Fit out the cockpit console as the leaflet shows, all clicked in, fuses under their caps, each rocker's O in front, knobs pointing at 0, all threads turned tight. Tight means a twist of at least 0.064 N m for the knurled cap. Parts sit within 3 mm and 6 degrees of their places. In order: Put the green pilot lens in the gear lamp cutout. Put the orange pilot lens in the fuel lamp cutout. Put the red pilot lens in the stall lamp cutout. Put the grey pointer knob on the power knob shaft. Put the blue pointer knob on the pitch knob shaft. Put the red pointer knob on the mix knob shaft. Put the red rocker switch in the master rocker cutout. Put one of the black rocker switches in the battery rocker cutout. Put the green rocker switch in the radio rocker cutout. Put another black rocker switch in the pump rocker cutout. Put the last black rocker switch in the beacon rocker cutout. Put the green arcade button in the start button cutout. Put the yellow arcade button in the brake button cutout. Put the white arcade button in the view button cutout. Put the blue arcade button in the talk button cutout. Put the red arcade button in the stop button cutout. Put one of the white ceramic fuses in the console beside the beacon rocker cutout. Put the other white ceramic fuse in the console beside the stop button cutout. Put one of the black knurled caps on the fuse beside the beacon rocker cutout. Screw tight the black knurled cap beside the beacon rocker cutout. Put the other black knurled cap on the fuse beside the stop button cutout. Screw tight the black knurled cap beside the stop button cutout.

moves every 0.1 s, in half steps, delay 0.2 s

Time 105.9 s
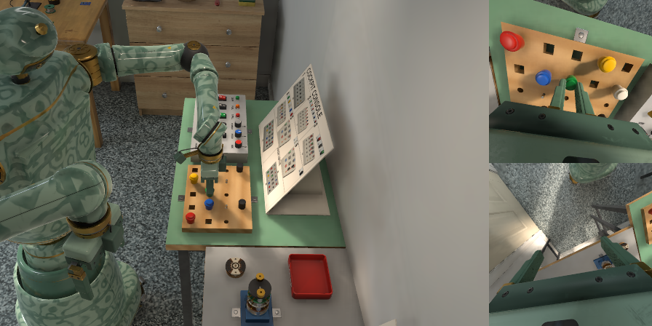C543 R443679369501600501526499597110e378633337 L485735476500600500497500600018e469666545

L498470504
L499452518
L496444538
L493452564
L490468589
L489484603
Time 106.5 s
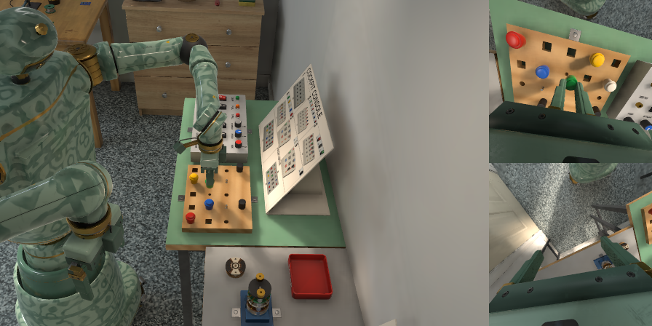C543 R443679369501600501526499597110e378633337 L485727479500600500497500600018e468661549

L487494609
L487500609
L489500609
L489500611
L489500611500500502500
